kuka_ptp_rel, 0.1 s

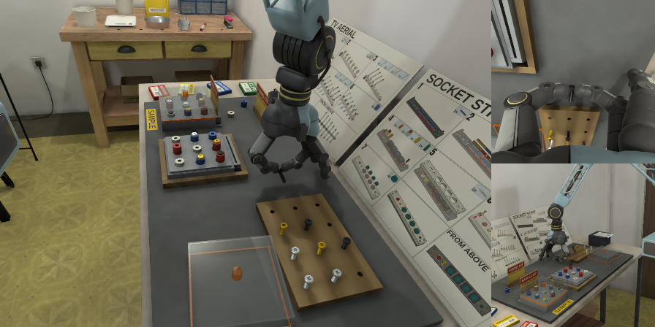R joints -16 43 12 106 -15 32 33, 642 281 47, 0 0 -100, 100 9 0, 7, tips 0 -18 158, 30 103 172, 0 12 160, -30 100 173. Torso joints 567. Camera 434 -233 483, 19 77 -61, 98 -18 7

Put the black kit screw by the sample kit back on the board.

GRIP(0.0)
